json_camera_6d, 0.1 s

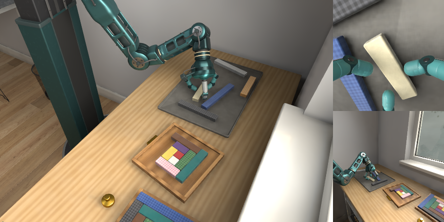R 150 -79 1069, 8 72 69, -6 -69 73, 48, tips 0 -32 136, 28 16 137, -28 16 137. Base. Camera 1473, 0 -71 -70
{"arm": {"position": [0.150, -0.079, 1.069], "rotation": [-0.995, 0.099, 0.016, -0.057, -0.685, 0.726], "gripper": 0.048, "thumb": [0.000, -0.032, 0.136], "index": [0.028, 0.016, 0.137], "middle": [-0.028, 0.016, 0.137]}, "base": [0.000, 0.000, 0.000]}

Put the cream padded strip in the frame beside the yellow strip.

{"arm": {"position": [0.150, -0.076, 1.072], "rotation": [-0.995, 0.100, 0.017, -0.057, -0.685, 0.726], "gripper": 0.048, "thumb": [0.000, -0.032, 0.137], "index": [0.028, 0.017, 0.137], "middle": [-0.028, 0.016, 0.136]}, "base": [0.000, 0.000, 0.000]}
